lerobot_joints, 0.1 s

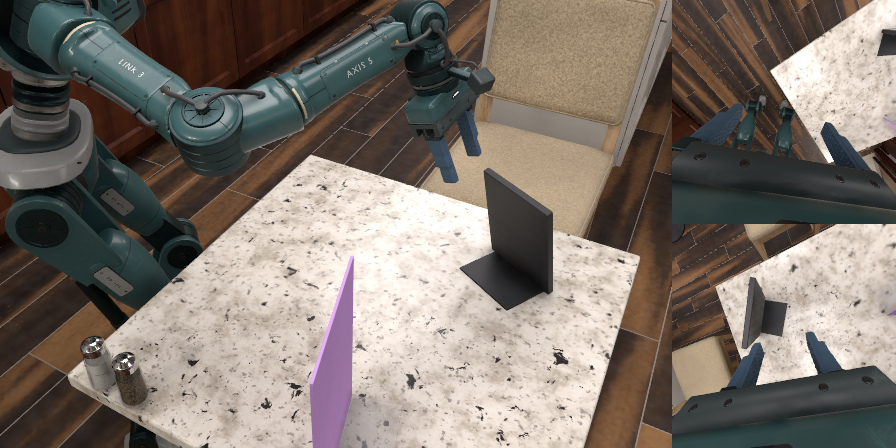R joints 66 55 -51 80 56 -91 68, 577 -446 261, 31 -21 -93, -78 -62 -12, 60. L joints 114 5 -90 74 -67 98 -109, 449 -34 418, 0 0 -100, 0 -100 0, 110. Torso joints 413. Camera 200 -1150 769, 20 75 -62, 96 -26 -1
{"right_j1.pos": 65.6, "right_j2.pos": 54.9, "right_j3.pos": -51.1, "right_j4.pos": 79.9, "right_j5.pos": 55.5, "right_j6.pos": -91.0, "right_j7.pos": 68.4, "right_grip.pos": 54, "left_j1.pos": 114.4, "left_j2.pos": 5.4, "left_j3.pos": -90.4, "left_j4.pos": 74.4, "left_j5.pos": -67.0, "left_j6.pos": 98.2, "left_j7.pos": -109.4, "left_grip.pos": 100, "t1.pos": 412.7}

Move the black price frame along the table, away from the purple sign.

{"right_j1.pos": 66.7, "right_j2.pos": 50.4, "right_j3.pos": -51.7, "right_j4.pos": 74.9, "right_j5.pos": 49.6, "right_j6.pos": -89.1, "right_j7.pos": 75.8, "right_grip.pos": 54, "left_j1.pos": 114.4, "left_j2.pos": 5.5, "left_j3.pos": -90.4, "left_j4.pos": 74.4, "left_j5.pos": -67.0, "left_j6.pos": 98.2, "left_j7.pos": -109.4, "left_grip.pos": 100, "t1.pos": 412.7}
